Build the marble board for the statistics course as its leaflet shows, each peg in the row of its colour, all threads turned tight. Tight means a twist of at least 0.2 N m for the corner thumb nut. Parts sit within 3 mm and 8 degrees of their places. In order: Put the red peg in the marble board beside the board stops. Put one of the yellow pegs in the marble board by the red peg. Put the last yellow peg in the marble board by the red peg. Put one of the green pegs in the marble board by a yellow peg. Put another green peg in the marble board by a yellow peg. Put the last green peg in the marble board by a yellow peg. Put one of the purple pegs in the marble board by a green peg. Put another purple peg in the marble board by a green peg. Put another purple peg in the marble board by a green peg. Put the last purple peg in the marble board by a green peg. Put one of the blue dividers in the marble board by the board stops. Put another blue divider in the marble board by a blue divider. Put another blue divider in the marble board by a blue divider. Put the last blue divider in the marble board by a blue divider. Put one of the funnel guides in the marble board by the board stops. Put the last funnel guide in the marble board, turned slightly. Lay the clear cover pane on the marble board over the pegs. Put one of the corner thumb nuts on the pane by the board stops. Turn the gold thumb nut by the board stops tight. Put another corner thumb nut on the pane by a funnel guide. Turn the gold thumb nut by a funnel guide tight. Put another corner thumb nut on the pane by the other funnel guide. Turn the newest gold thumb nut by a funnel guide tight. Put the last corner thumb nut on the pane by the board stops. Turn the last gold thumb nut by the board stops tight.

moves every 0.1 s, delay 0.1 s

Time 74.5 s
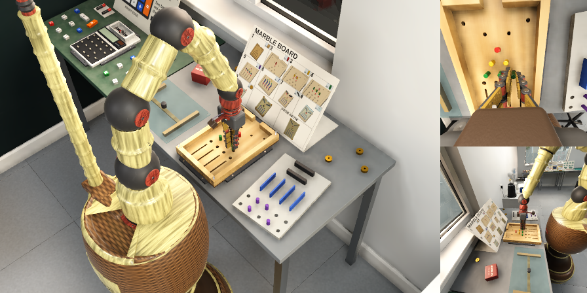C550 R497864554500600500564500423009e463704515

hold
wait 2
R501499497
hold
hold
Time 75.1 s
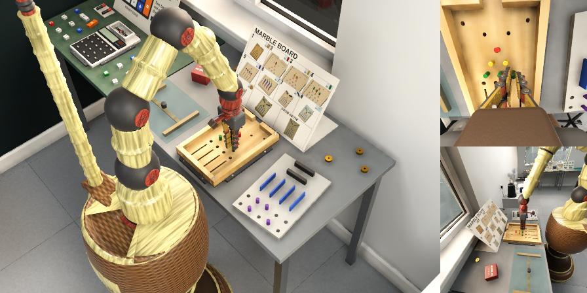C550 R497864554500600500564500423009e463704514

R500498499
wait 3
R499500499
R499502499
R500504499
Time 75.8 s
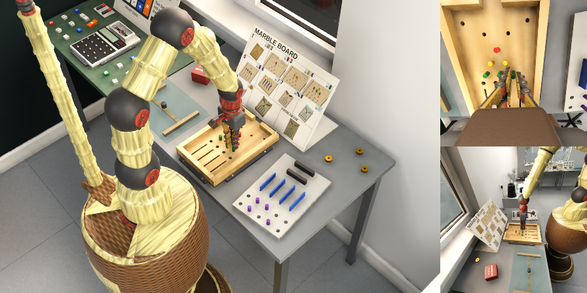C550 R497864554500600500564500423009e463704515

R500504499
R500504499
R500506499
R500506499
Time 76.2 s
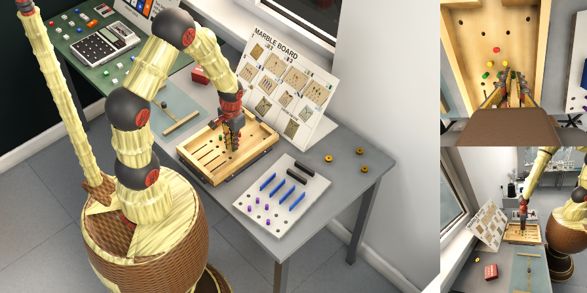C550 R497866554500600500564500423009e464705516

R500502499
hold
hold
R500501499500500500516
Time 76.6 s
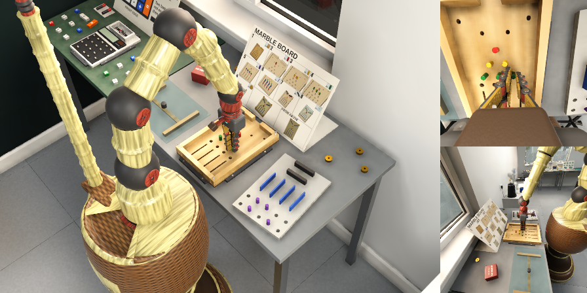C550 R497867554500600500564500423009e465706516

hold
hold
R500500499
hold
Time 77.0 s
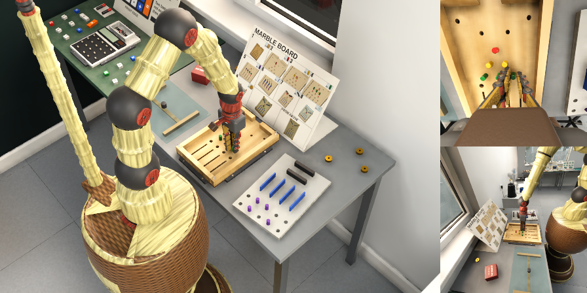C550 R497868554500600499564500423018e465706517

hold
hold
R500497499
R500493499
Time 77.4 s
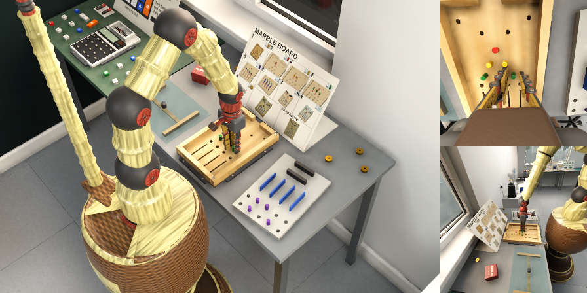C550 R497867554500600500564500423025e465706517

R500488498
R501481496
R502476492
R505479480500499500500
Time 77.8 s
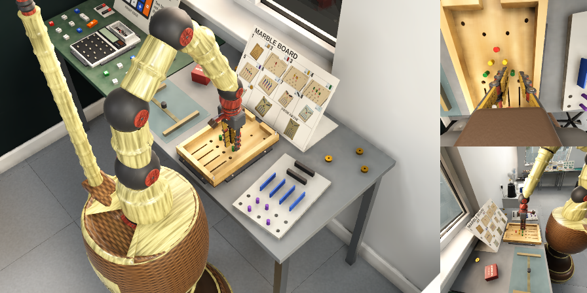C550 R497861553500600500564500424025e462703513

R510485467500498500500
R516492454500497500500
R519497444500497500500
R519499439499497500500
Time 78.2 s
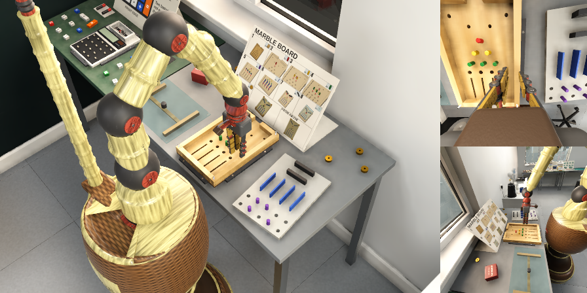C550 R502856537500600501567501426025e460698503

R519499439499496500500
R519499440499496499500
R519500441498497499500
R516501449498497499500
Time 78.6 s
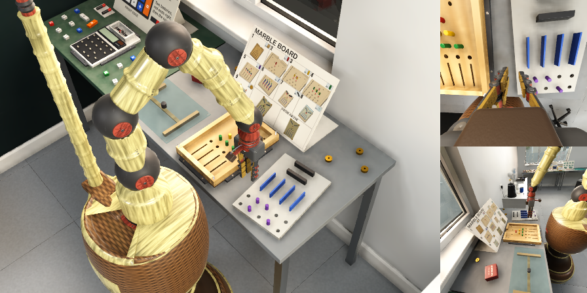C550 R511856511500600502571502429025e463696491

R512503460
R507507476498499500500
R502511489498499500500
R500510496498499499500
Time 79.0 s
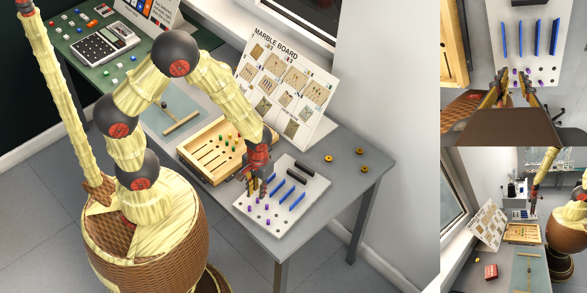C550 R516859497499600501573502431025e467697485

R500507499
hold
hold
hold
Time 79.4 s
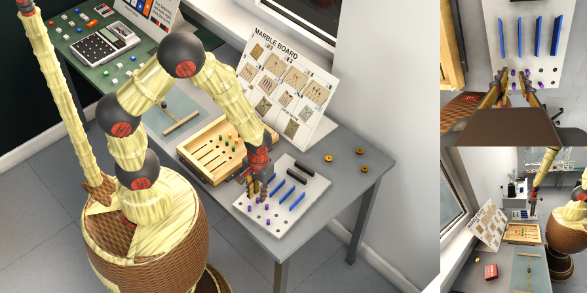C550 R516862497500600500573500432025e470699485

hold
hold
R498499500
hold
hold
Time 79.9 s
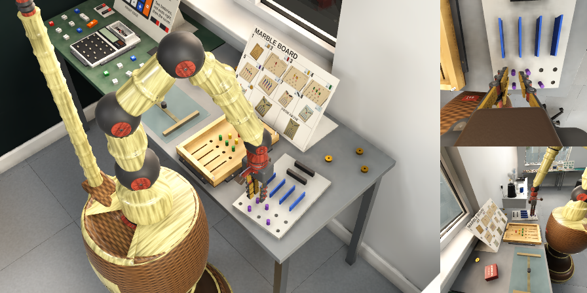C550 R515862497500600500573500432025e470699485

hold
R499508500500500500475
R499516500
R499512499
R500503499
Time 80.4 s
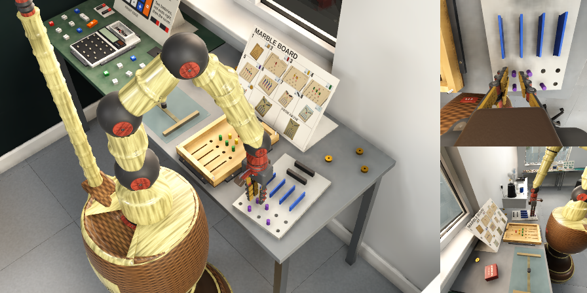C550 R515866497500600500573500432025e473702486

hold
hold
hold
hold
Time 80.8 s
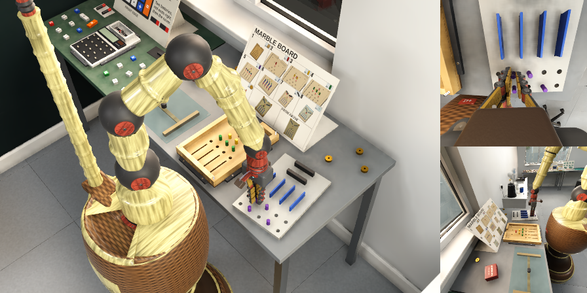C550 R515867497500600500573500432010e474702486

hold
R499498500
R499494500
R499489500
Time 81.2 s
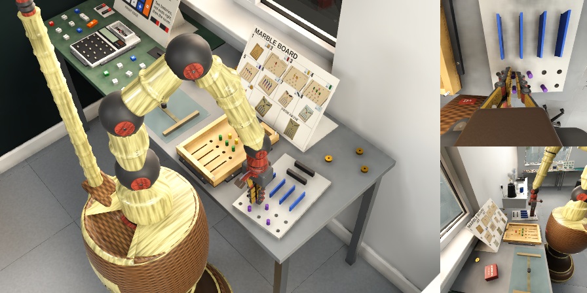C550 R515866497500600500573500432009e473702486

R497481503
R494476508
R487478520500501500500
R480485534500502501500
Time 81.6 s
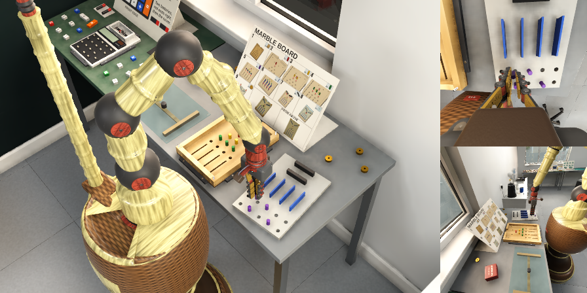C550 R514859499501600500573499432008e464697486

R474492546501502501500
R470497554501502501500
R467499557501503501500
R466499558502503501500
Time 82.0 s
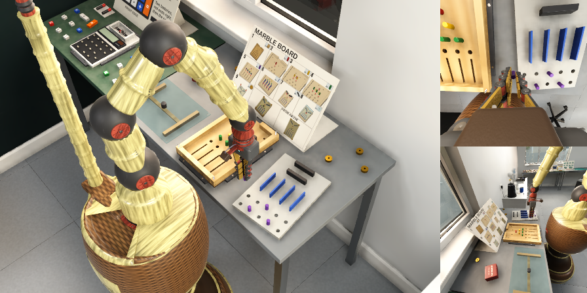C550 R502856520501600498570498429008e458696495

R467499557503503501500
R467499557502503501500
R467499557502503502500
R468500555502503502500
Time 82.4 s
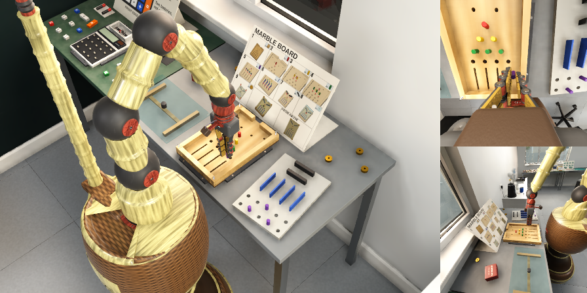C550 R488856545502600498567498426008e453697506

R472503548
R478506538502502501500
R486512523
R494516510
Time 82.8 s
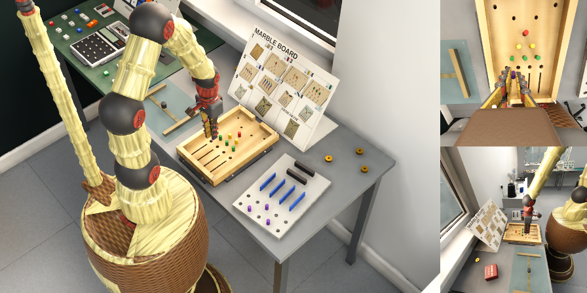C550 R478857563501600499565498424008e451699515

R498514503
R500508500
R500503499
hold
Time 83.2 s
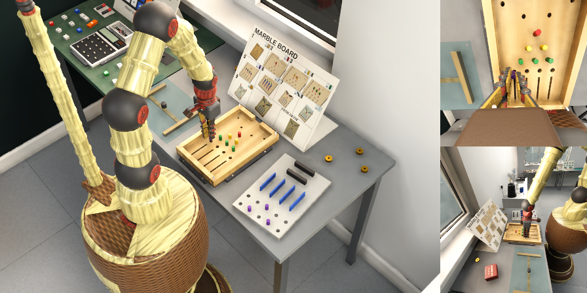C550 R476863566500600500564500423008e452703520

hold
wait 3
R501498498
hold
hold
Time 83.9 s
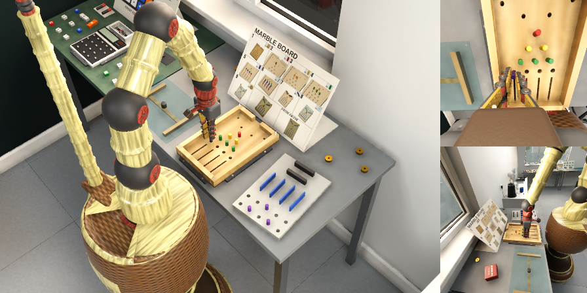C550 R477864566500600500564500423008e453703520

hold
R500499499
R500500498
R500502498
R500503498
R500504499
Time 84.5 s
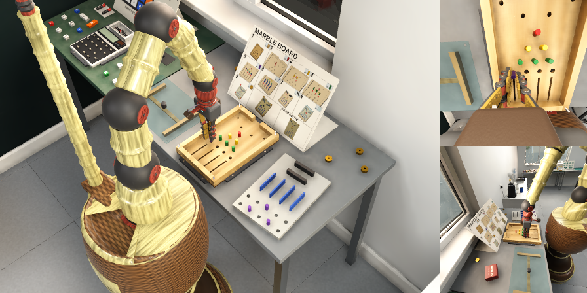C550 R477864566500600500564500423008e453704521

R500504499
R500504499
R500504499
R500502499
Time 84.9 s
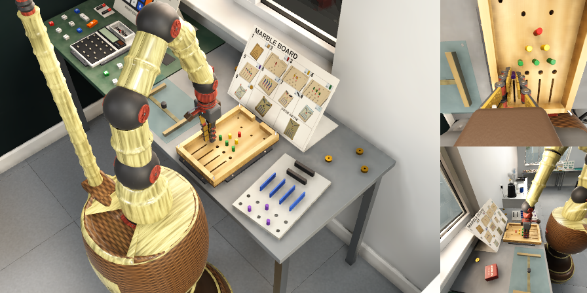C550 R477867566500600500564500423008e454705522

hold
hold
R500502499500500500516
R500501499
hold
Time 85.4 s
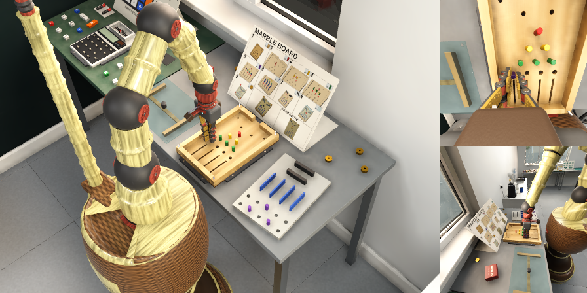C550 R477867566500600500564500423008e454705523

hold
hold
hold
R500497498
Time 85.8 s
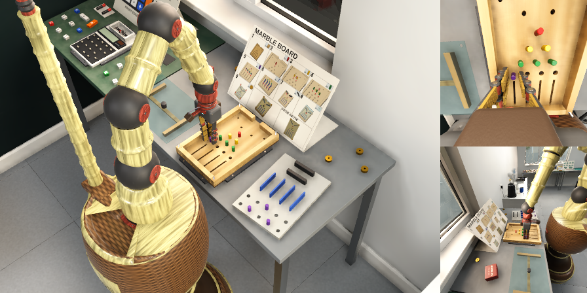C550 R477868566500600500564500423025e454705523

R500496498
R500493499
R500489499
R501482497
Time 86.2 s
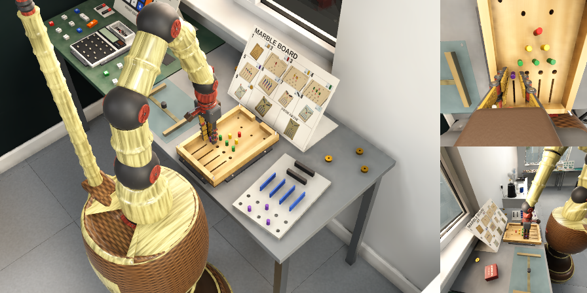C550 R477866566500600500564500423025e453704521

R502476492
R507478481500499500500
R512485469
R518492457500498500500
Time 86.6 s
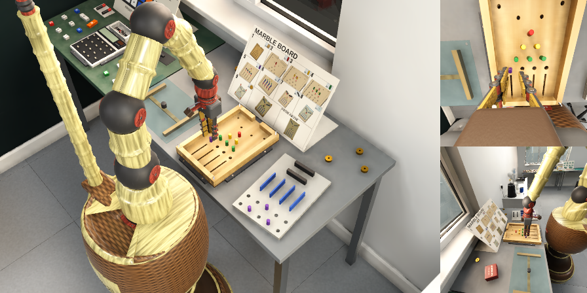C550 R479858560500600500565500424025e451698511

R521497448499498500500
R522499444499498500500
R523499444499497499500
R522499444499497499500
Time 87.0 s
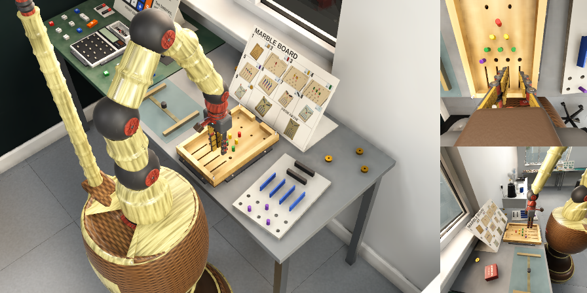C550 R487856541499600501567501426025e453696502

R522499443499498499500
R523499443499498499500
R523499443498497499500
R523499444498497499500
